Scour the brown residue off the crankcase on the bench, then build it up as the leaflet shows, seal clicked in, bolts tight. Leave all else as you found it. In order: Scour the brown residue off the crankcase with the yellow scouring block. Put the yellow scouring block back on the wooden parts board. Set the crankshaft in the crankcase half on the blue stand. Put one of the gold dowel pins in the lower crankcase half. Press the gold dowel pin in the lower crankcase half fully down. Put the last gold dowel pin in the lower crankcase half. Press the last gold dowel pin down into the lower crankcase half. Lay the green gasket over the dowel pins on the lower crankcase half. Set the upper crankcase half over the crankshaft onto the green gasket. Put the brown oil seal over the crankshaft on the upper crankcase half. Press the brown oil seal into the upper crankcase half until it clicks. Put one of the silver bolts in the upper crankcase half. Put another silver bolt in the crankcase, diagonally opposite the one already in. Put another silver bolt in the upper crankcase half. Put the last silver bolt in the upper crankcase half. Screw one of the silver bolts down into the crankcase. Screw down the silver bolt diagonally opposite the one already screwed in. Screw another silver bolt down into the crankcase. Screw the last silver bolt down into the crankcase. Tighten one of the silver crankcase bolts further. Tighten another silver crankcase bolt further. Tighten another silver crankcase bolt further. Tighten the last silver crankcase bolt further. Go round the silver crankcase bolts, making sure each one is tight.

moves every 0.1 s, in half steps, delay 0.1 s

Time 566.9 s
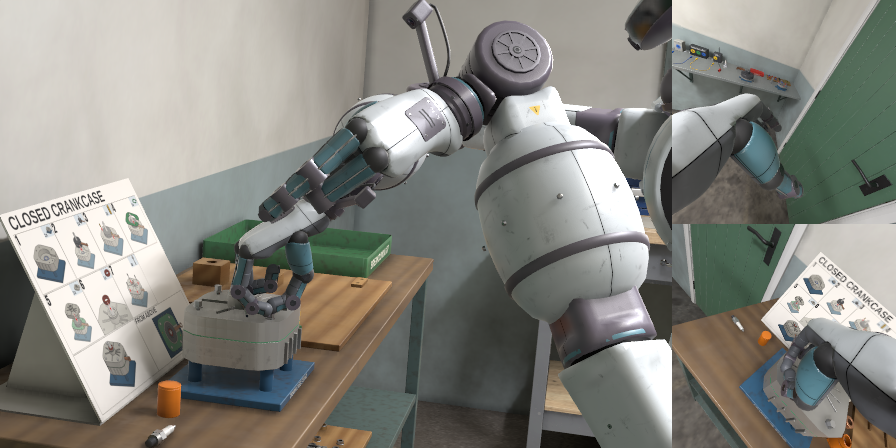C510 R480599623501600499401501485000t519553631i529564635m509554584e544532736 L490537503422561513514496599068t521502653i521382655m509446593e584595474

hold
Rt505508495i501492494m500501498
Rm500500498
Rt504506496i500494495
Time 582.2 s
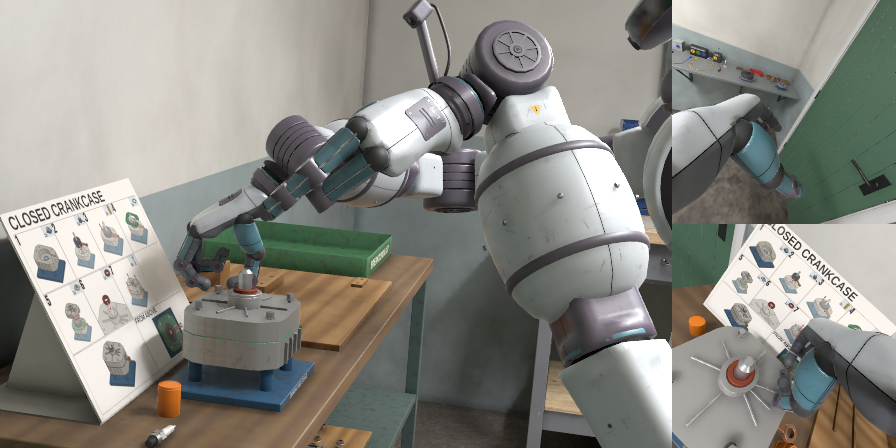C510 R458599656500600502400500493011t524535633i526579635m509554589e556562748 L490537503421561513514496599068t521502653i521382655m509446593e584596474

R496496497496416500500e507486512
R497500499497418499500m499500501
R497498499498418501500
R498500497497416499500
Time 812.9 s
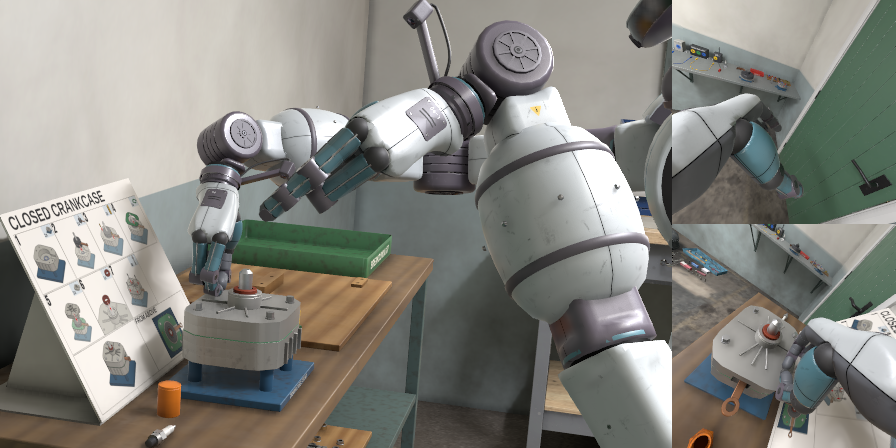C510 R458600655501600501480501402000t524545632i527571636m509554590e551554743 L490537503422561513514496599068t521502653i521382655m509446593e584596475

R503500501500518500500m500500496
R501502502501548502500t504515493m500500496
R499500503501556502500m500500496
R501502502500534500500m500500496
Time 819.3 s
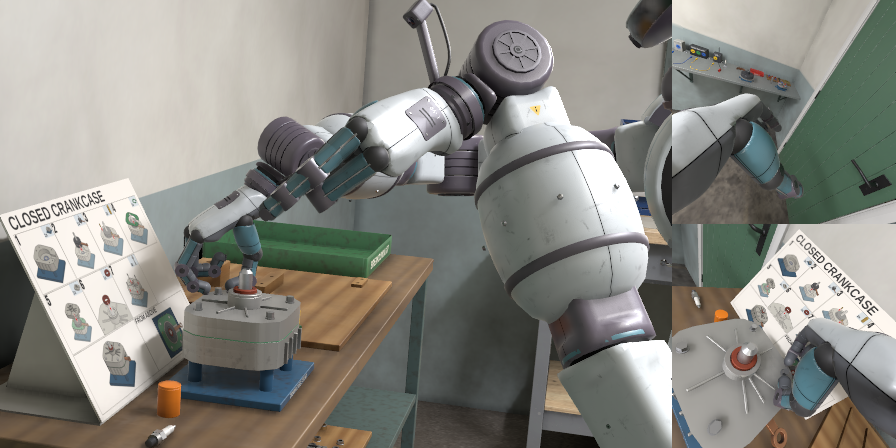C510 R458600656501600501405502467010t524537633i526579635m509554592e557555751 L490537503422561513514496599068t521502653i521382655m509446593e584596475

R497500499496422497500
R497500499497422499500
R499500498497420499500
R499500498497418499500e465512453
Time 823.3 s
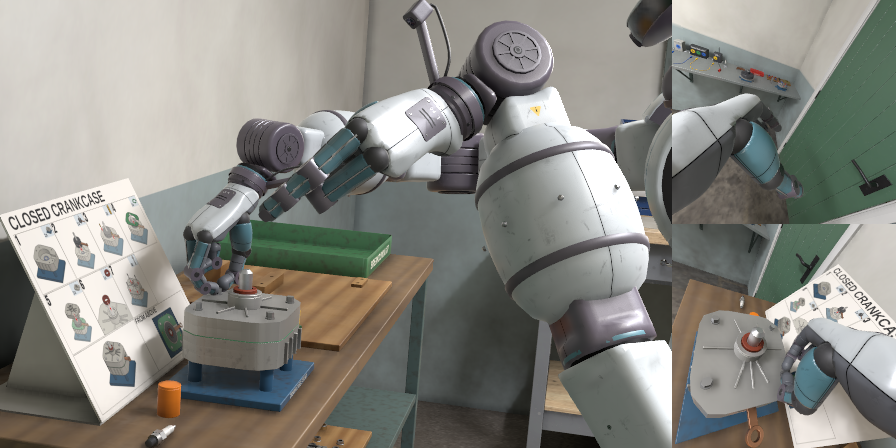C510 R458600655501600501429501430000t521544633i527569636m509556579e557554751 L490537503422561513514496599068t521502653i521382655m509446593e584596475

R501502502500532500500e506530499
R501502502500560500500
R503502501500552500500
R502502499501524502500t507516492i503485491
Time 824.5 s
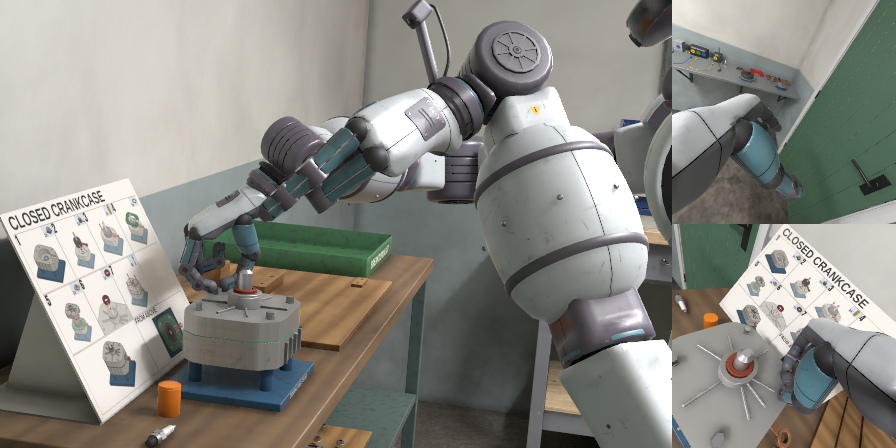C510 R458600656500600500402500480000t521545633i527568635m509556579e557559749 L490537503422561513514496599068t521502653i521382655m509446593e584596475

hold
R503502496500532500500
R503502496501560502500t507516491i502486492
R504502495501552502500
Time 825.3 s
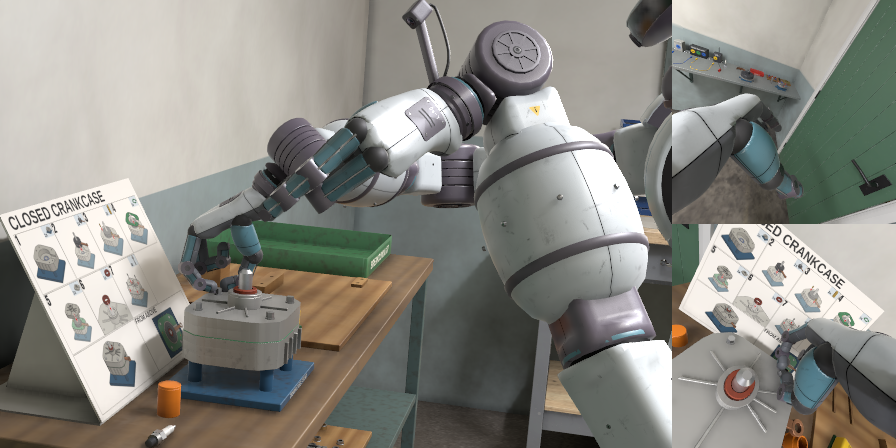C510 R458600657500600500401500512000t522545633i536566635m509556579e554560745 L490537503422561513514496599068t521502653i521382655m509446593e584596475

R501504497502532499500t508516491i500486492e480494477
R501504497502560499500
R502504495502552499500
hold
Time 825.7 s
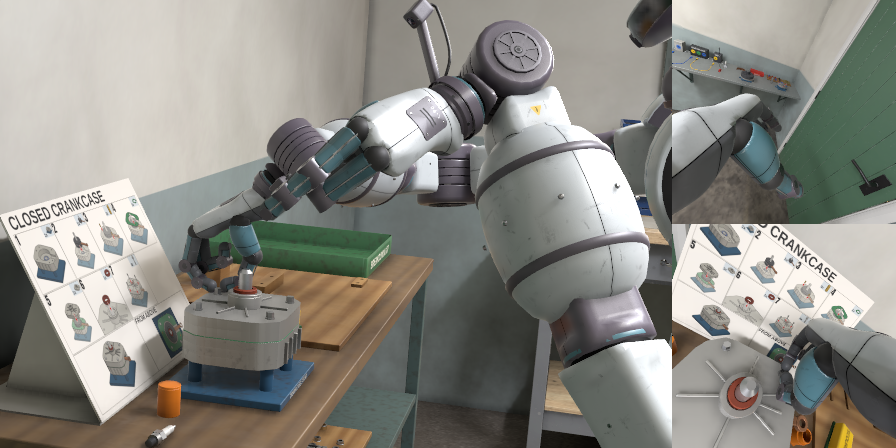C510 R458600657500600500405500531000t523544633i529568636m509556579e551559741 L490537503422561513514496599068t521502653i521382655m509446593e584596475

hold
hold
hold
R499500498500500500500
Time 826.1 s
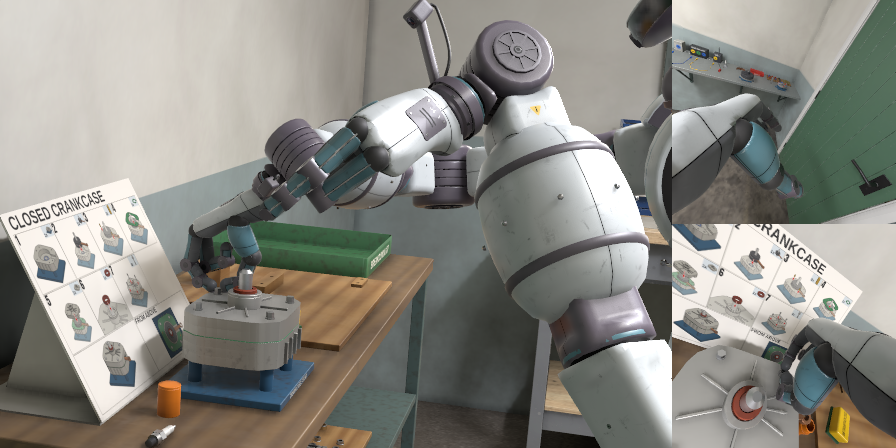C510 R459600657500600501408500540000t523544633i529568636m509556579e550560739 L490537503422561513514496599068t521502653i521382655m509446593e584596475

hold
Rt508517490
hold
R500500500500500500500
hold
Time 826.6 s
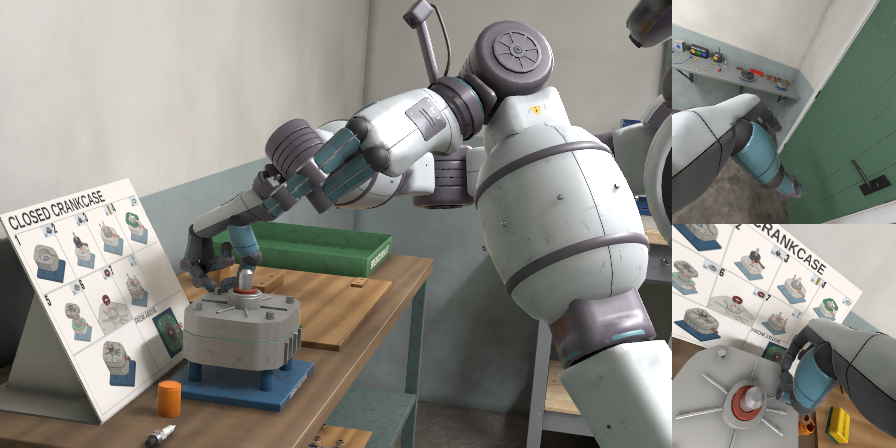C510 R459600657500600501408500539000t524544633i529568636m509556579e550560739 L490537503422561513514496599068t521502653i521382655m509446593e584596475

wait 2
Rt505513493i501490494
Rt502504498i500497498
Rt500499500i500501500
hold
Rt500498500i500501500
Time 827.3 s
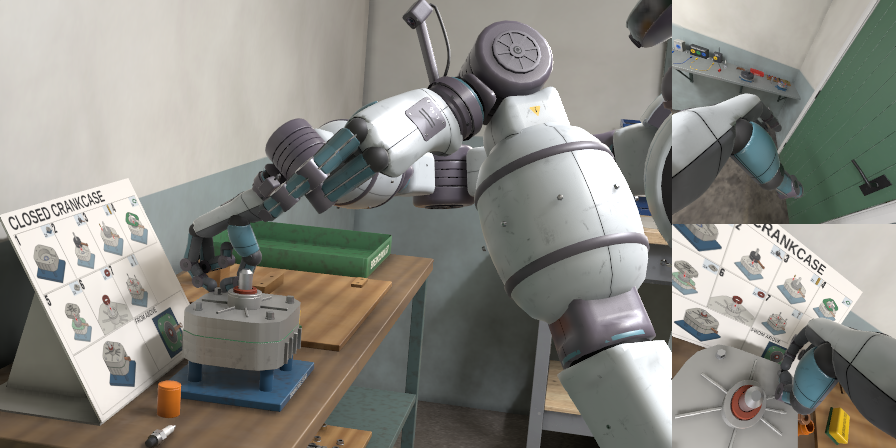C510 R459600657500600501408500539000t525544633i529569636m509556579e550560740 L490537503422561513514496599068t521502653i521382655m509446593e584596475

Ri500501500
Rt500496500i500504500
Rt500493500i499510500m500499505
Ri498510499m500500507
Rt500497500i498506499m500500507
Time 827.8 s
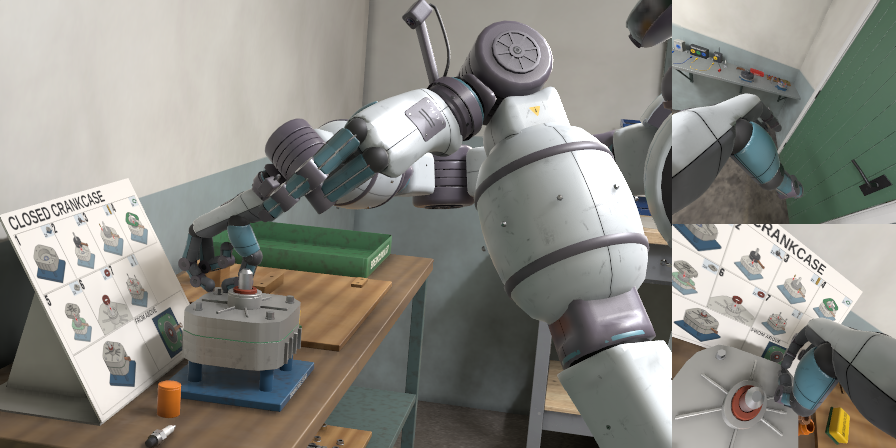C510 R459600657500600501408500539005t524540633i529574636m509555580e550560740 L490537503422561513514496599068t521502653i521382655m509446593e584596475

Ri498502499m500500507
Rt500501500i499500500m500499506
Rm500499505
Rm500500503
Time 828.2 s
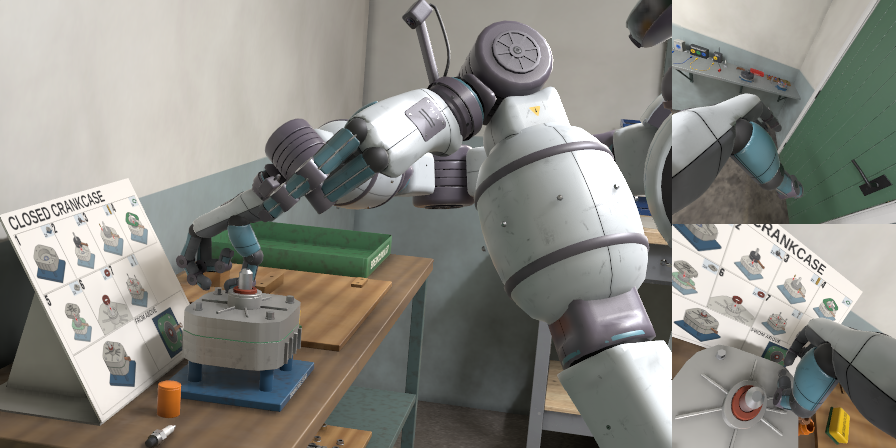C510 R459600657500600501408500539010t524537633i527580635m509555589e550560740 L490537503422561513514496599068t521502653i521382655m509446593e584596475

hold
Rm500500501
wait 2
R499502498500480500500
R496504497500450500500
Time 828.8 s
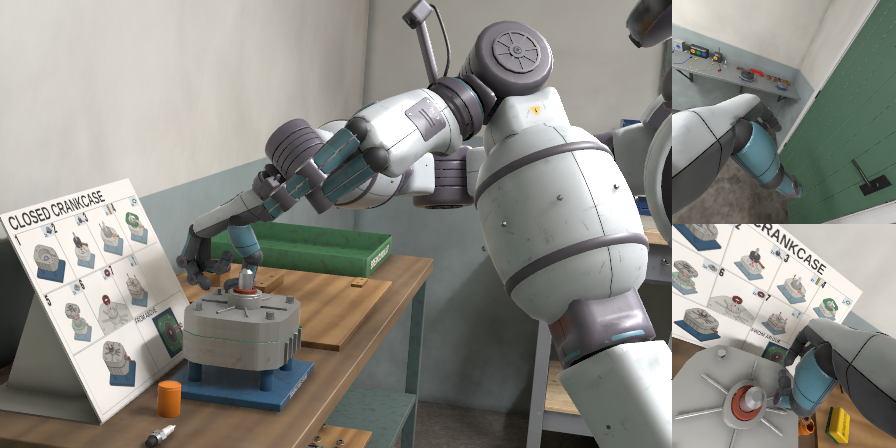C510 R459600657500600501408500539010t524537633i527580635m509554593e550560740 L490537503422561513514496599068t521502653i521382655m509446593e584596475

R497504499500424500500e534494550
R498502501499416498500
R498498501497414499500
R497498499496414500500
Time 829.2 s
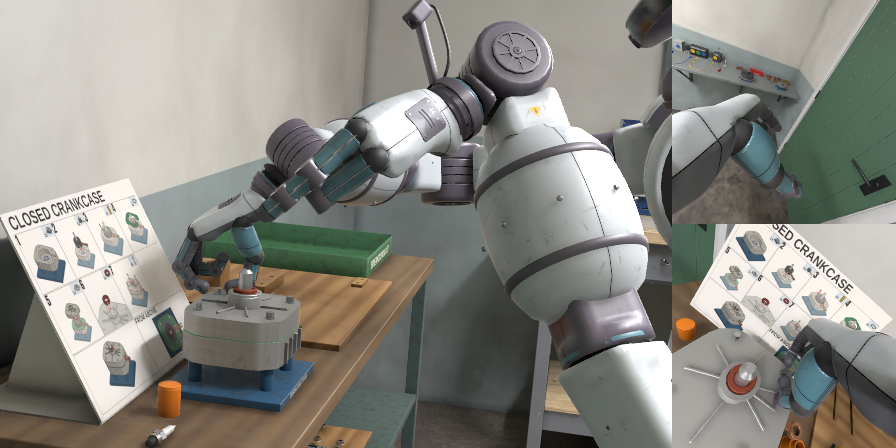C510 R458600656501600502400501496010t524537633i527580635m509554593e555559747 L490537503422561513514496599068t521502653i521382655m509446593e584596475

R497500499496414500500e515494519
R499500498497416499500
R497498499497418499500
R499500498497418499500
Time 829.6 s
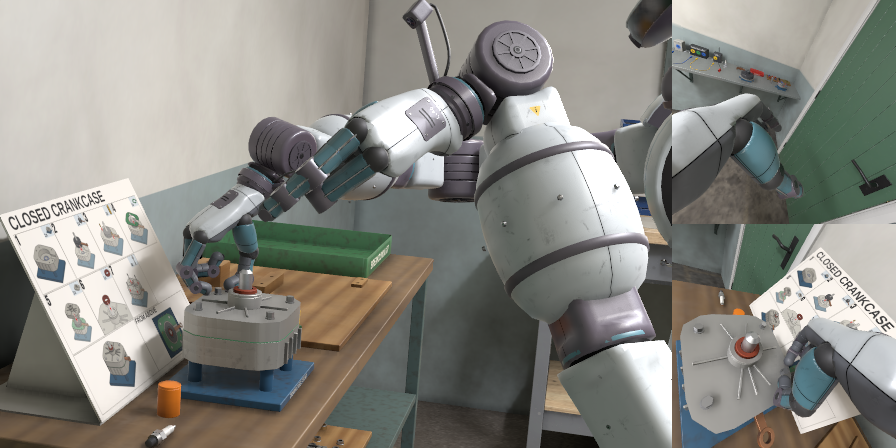C510 R458600656501600502419502441010t524537633i527580635m509554593e558558751 L490537503422561513514496599068t521502653i521382655m509446593e584596475

R496500497497418499500
R498500497497416499500
R500500496499414498500
R500500496499414498500
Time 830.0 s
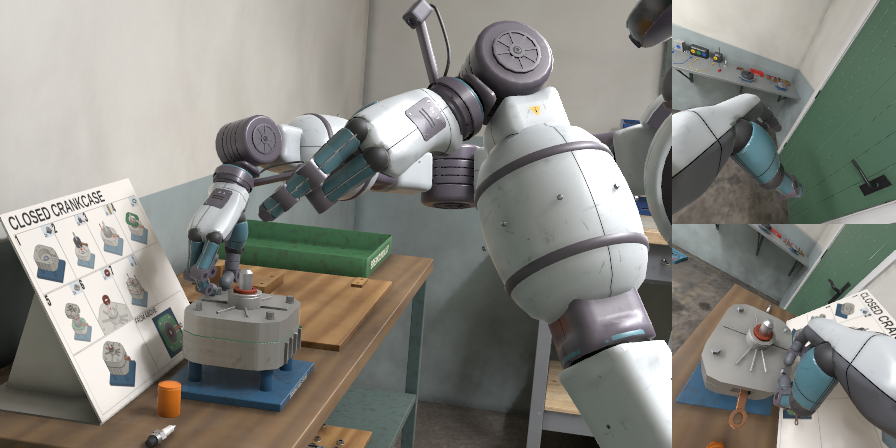C510 R458600656500600501464501407010t524537633i527580635m509554593e554561745 L490537503422561513514496599068t521502653i521382655m509446593e584596475

R500500496499428498500e456488437
R501498497499460498500
hold
R501500502
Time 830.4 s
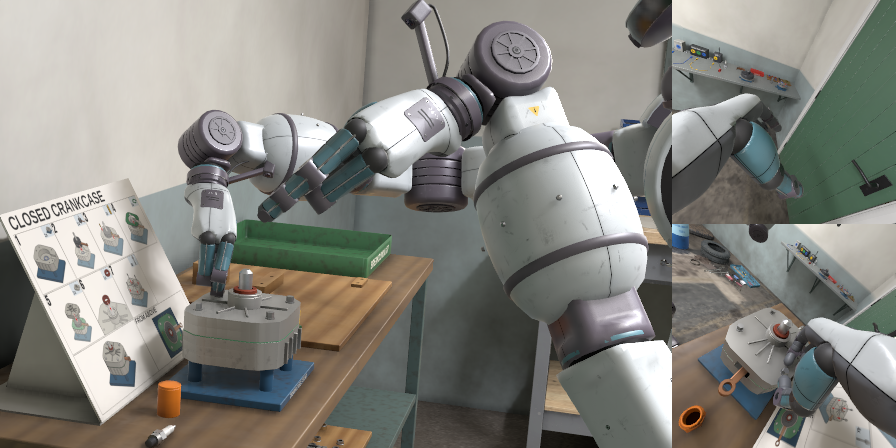C510 R457600655500600500511500401010t524537633i527580635m509554593e546560734 L490537503422561513513496599068t521502653i521382655m509446593e584596475

hold
Rt500501500i500499500
R499500498t500504500i500495500
hold
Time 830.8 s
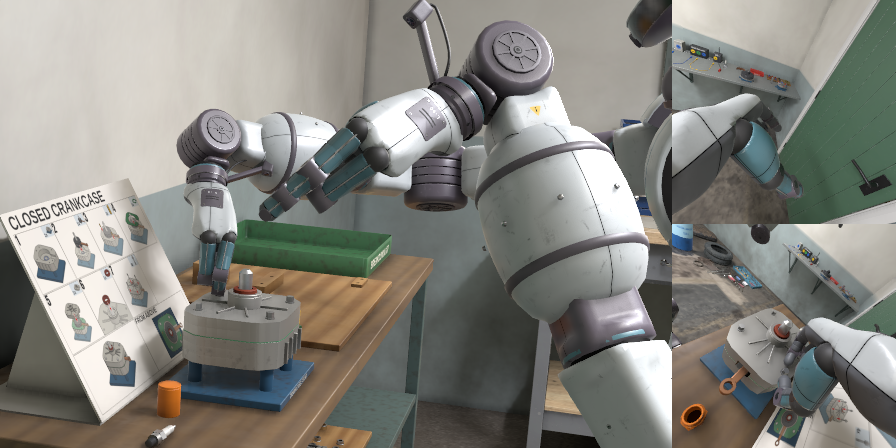C510 R458600655500600500511500401009t524537633i527579635m509554593e546560734 L490537503422561513514496599068t521502653i521382655m509446593e584596475

Rt500504500i500495500
Ri501495500
Rt500502500i501495500
Rt500503500i500498500
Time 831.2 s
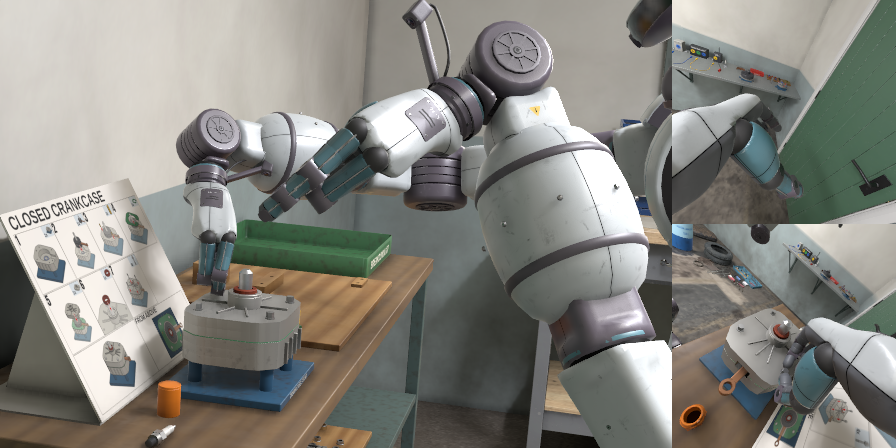C510 R458600655500600500511500401002t524542633i527574635m509554593e546560734 L490537503422561513514496599068t521502653i521382655m509446593e584596475

Rt500503500i500501500
Rt500504500
Rt500499500i500499500
Rt500504498i501493497m500500499
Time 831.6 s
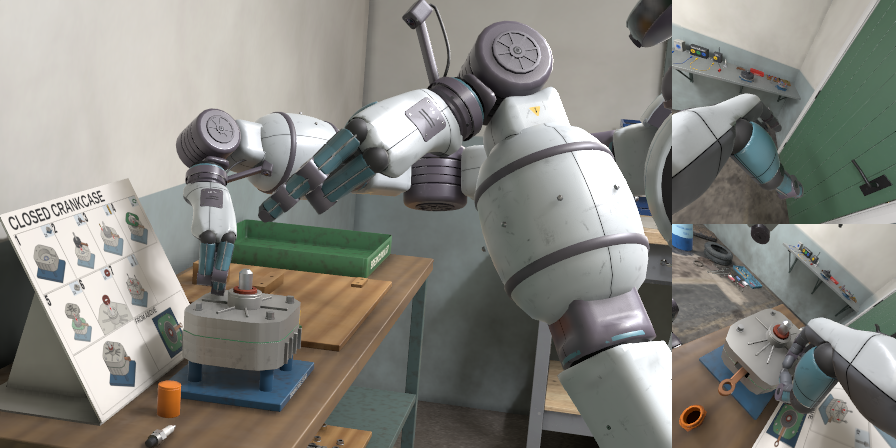C510 R458600655500600501511500401000t524544633i527573636m509554593e546560734 L490537503422561513514496599068t521502653i521382655m509446593e584596475

Rt501509495i502487494m500500496
Rt502513493i503485492
Ri503487493m500500496
Rt502508496i502491495m500500496
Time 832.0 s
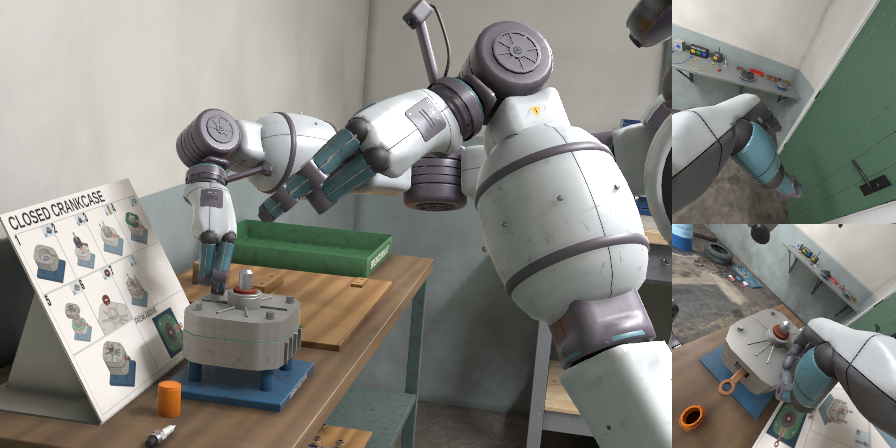C510 R458600655500600500511500401000t524545632i527571635m509554589e546560734 L490537503422561513514496599068t521502653i521382655m509446593e584596475

R501502502500502500500t501507496m500500496
R501502502500506500500t501509496i501490494m500500496
R499502503500532500500t501510495i501488493m500500496
R499502503502558499500t502512494i502487492m500500496
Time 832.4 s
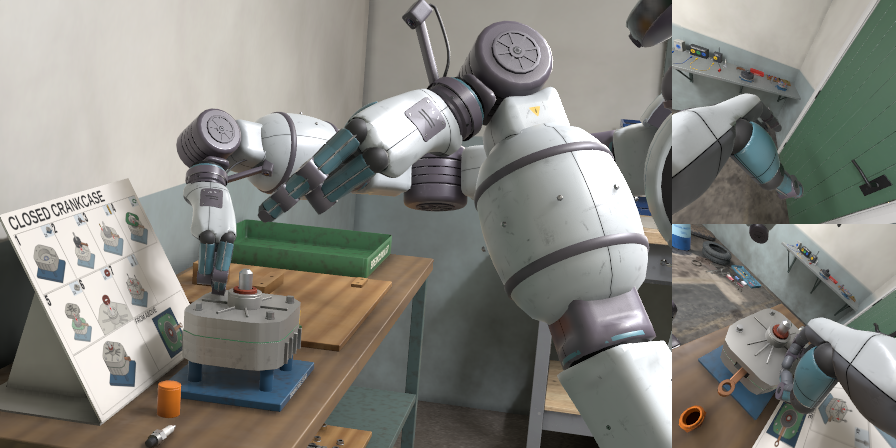C510 R457600655500600500509500400000t524546632i528571635m509554585e546560734 L490537503422561513514496599068t521502653i521382655m509446593e584596475

R500500504500550500500t502514493i502485491m500500496
Rm500501497
Rm500501498
R498502501
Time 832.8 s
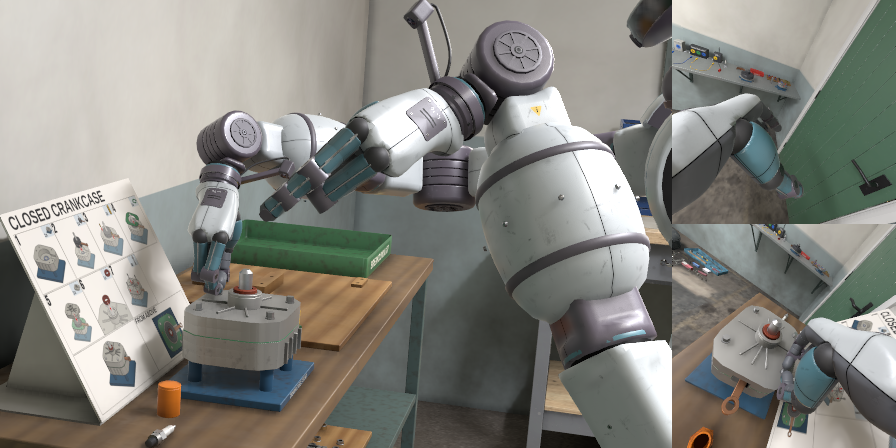C510 R458600655501600501481501402000t522546632i527571635m509555580e551561741 L490537503422561513514496599068t521502653i521382655m509446593e584596475

hold
R499502503500516500500
R499502503500548500500e525492537
R501502502500558500500
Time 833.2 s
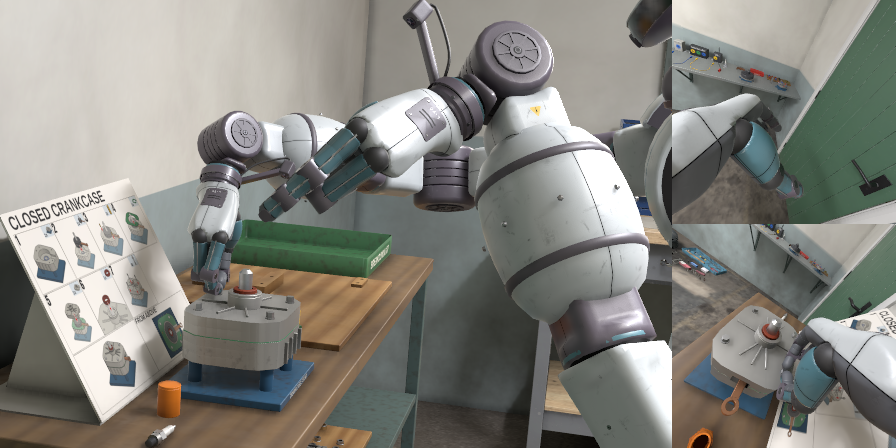C510 R457600655501600501477501403000t523546632i527571635m509555579e551561741 L490537503422561513514496599068t521502653i521382655m509446593e584596475

R501502502498536501500
R502502499498512501500
hold
hold
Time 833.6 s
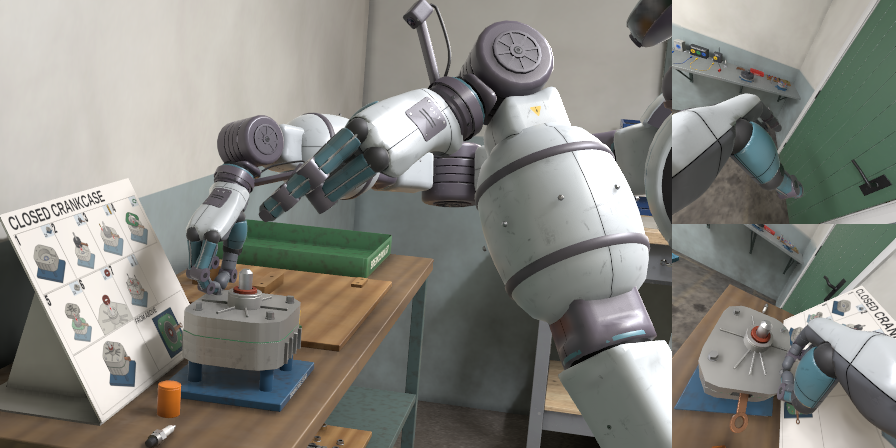C510 R457600656501600500453501412000t522546632i527570635m509555579e555560747 L490537503422561513514496599068t521502653i521382655m509446593e584596475

R501502502500532500500
R501502502502560499500t506514493i503487492
R501502502501552502500
hold
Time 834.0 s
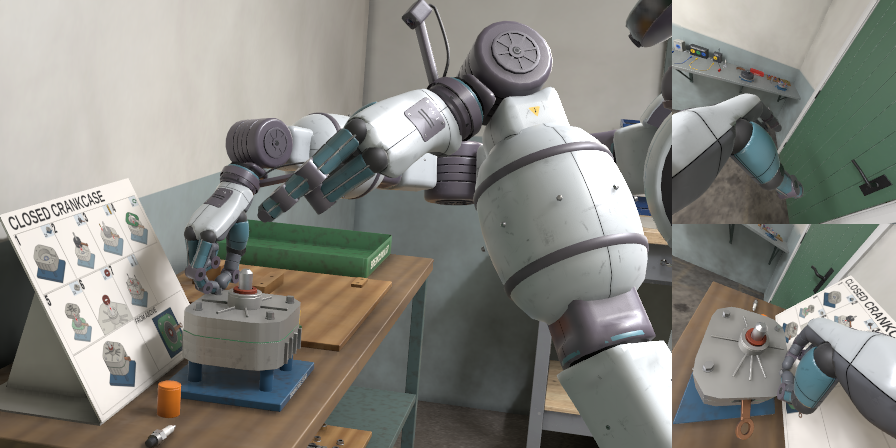C510 R457600656501600501436501423000t522546632i528570635m509555579e557558749 L490537503422561513514496599068t521502653i521382655m509446593e584596475

hold
hold
hold
R503504498500534500500e504520500
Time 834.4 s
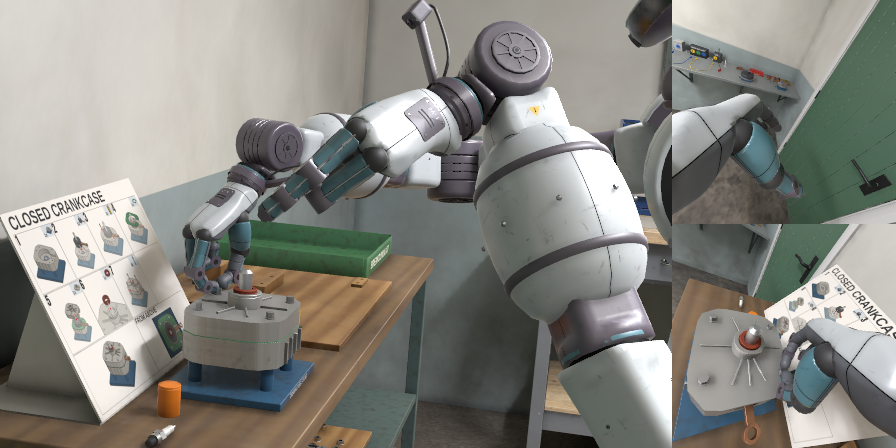C510 R457600656500600501429500430000t523546633i531570635m509555579e558558750 L490537503422561513514496599068t521502653i521382655m509446593e584596475

R504502500500562500500
R503502498500552500500
hold
Rt507514492i498486492
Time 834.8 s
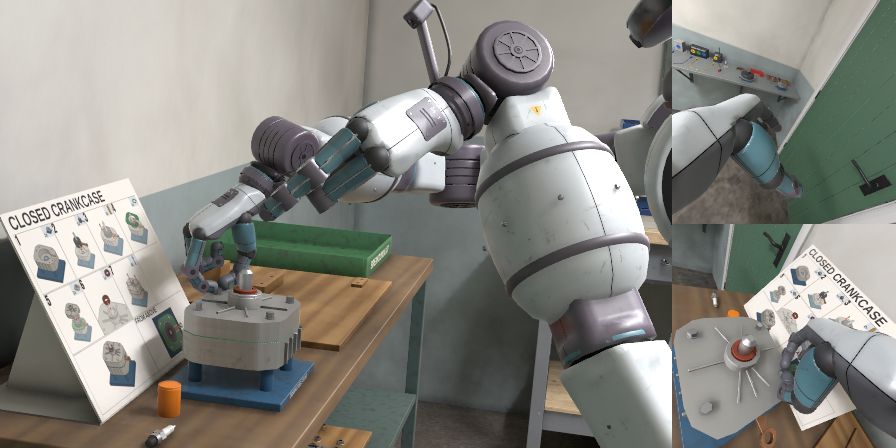C510 R458600656500600500412501453000t522546633i532570635m509555579e559560751 L490537503422561513514496599068t521502653i521382655m509446593e584596475

R499502498
hold
R501504497500518500500i503488493
R503504498500550500500
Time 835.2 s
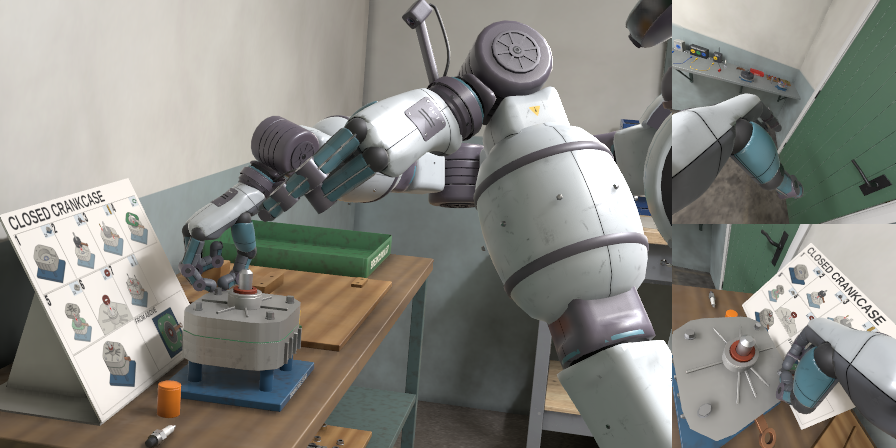C510 R457600657501600500411501454000t524545633i527570634m509555579e559560751 L490537503422561513514496599068t521502653i521382655m509446593e584596475

R503504496500556500500
R502502495503534501500
hold
R499502494500502500500
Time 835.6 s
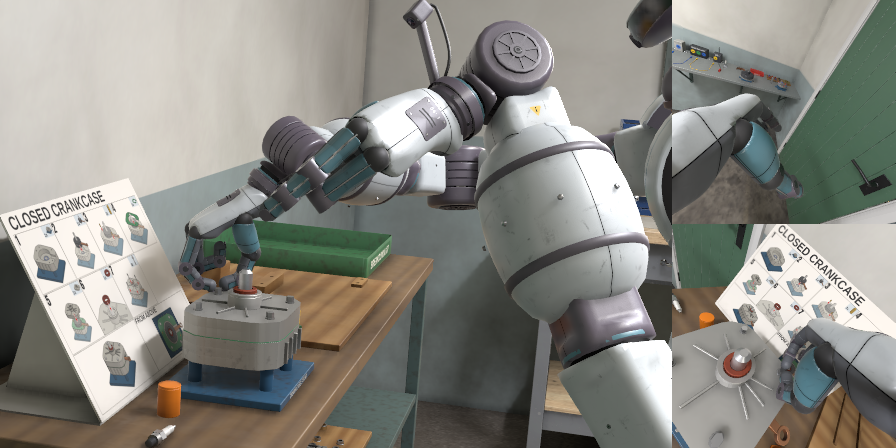C510 R458600657500600501402500481000t523545633i530570635m509555579e558561749 L490537503422561513514496599068t521502653i521382655m509446593e584596475

hold
R499502494500500500500t507515491i500487493
R499500498500500500500
hold
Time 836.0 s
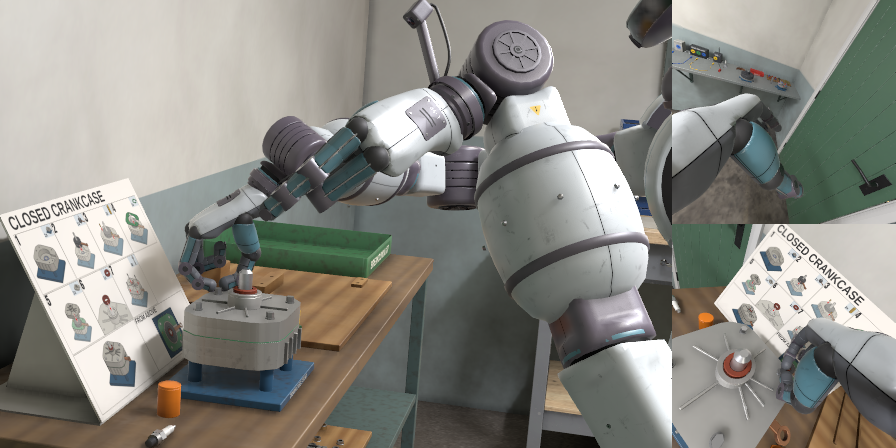C510 R458600657500600500402500482000t524545633i529569634m509555579e557561749 L490537503422561513514496599068t521502653i521382655m509446593e584596475

Rt506516491i502489494
hold
Rt504514492i501491495
Rt501506497i500496498
Rt499500500i499500500
Rt500499500i500501500
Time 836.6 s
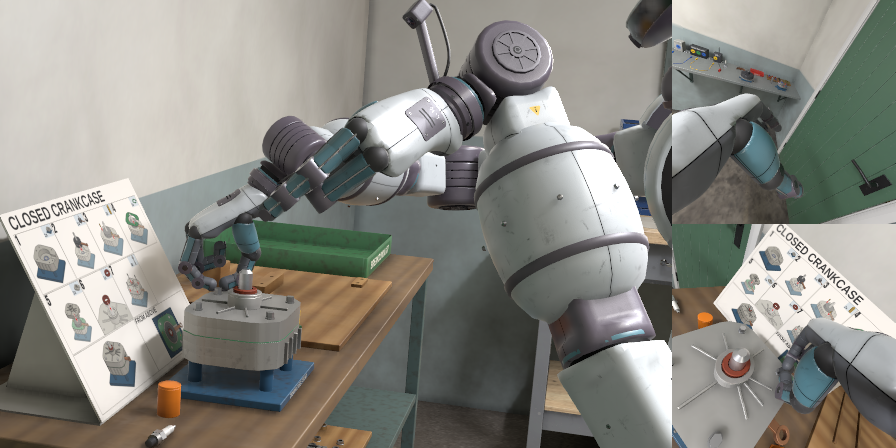C510 R458600658500600500402500482000t525545633i527568634m509555579e558561749 L490537503422561513514496599068t521502653i521382655m509446593e584596475

Rt500498500
Ri500502500
Rt501497500i500503500
Rt501493500i499507500m500499503
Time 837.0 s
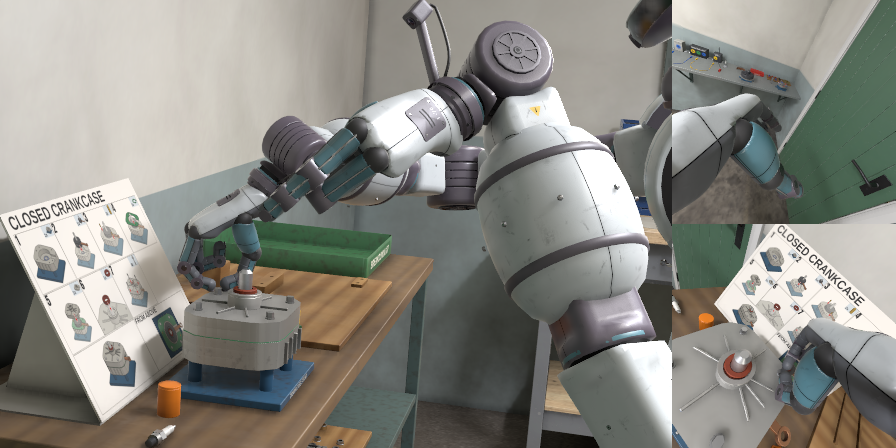C510 R458600657500600500402500482000t525543633i527570634m509555579e557561749 L490537503422561513514496599068t521502653i521382655m509446593e584596475

Rt500492500i499508501m500499507
Rt499495500m500498509
Rt499499500m500499509
Rm500500507
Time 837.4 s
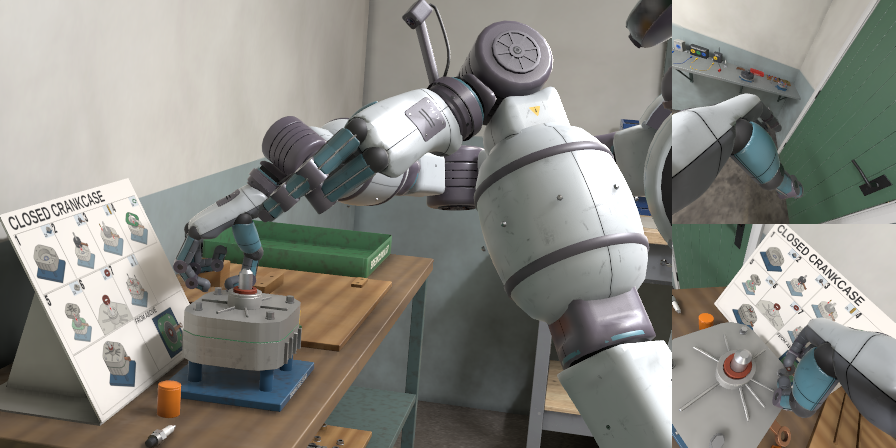C510 R458600657500600500402500482009t525536633i526578635m509553587e557561749 L490537503422561513514496599068t521502653i521382655m509446593e584596475

Ri500501500m500501504
hold
Rm500501501
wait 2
R502502492
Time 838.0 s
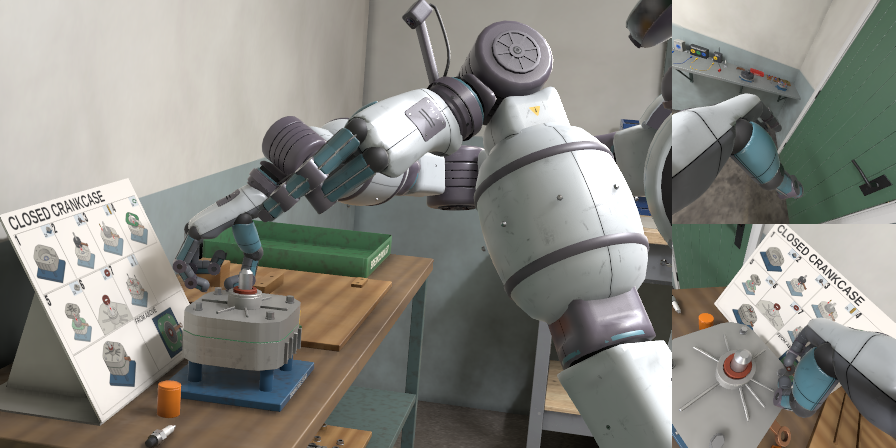C510 R458600657500600500402500482010t524537633i526579635m509554593e557561749 L490537503422561513514496599068t521502653i521382655m509446593e584596475

R504504486502494499500
R502504487502466499500
R499500494500436500500
R497500499498420501500
